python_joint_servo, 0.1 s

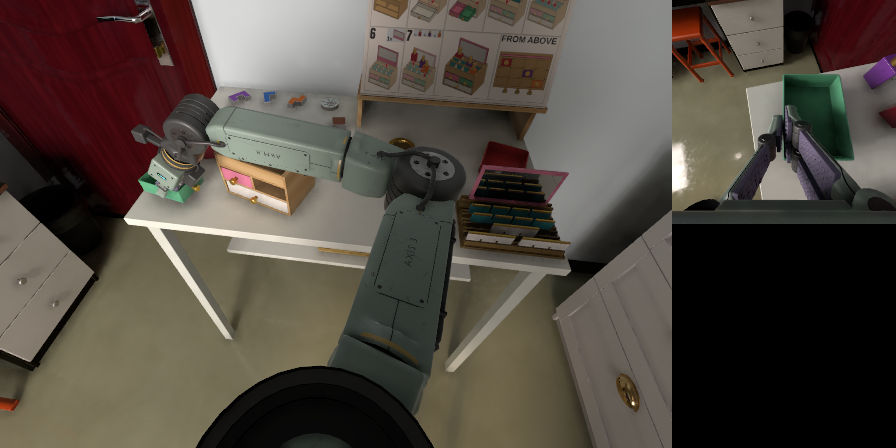R joints 36 87 -86 104 -98 57 9, 782 267 54, 31 53 -79, 86 -50 0, 2. Torso joints 618. Base. Camera 232 -12 543, 63 -10 -77, -16 -99 0
arm.servo_j([0.627, 1.514, -1.498, 1.813, -1.711, 0.997, 0.166])
arm.gripper.move(0.002)
torso.move(0.618)
base.move(0.000, 0.000, 0.000)

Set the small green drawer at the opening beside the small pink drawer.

arm.servo_j([0.643, 1.550, -1.480, 1.934, -1.835, 1.052, 0.457])
arm.gripper.move(0.000)
torso.move(0.621)
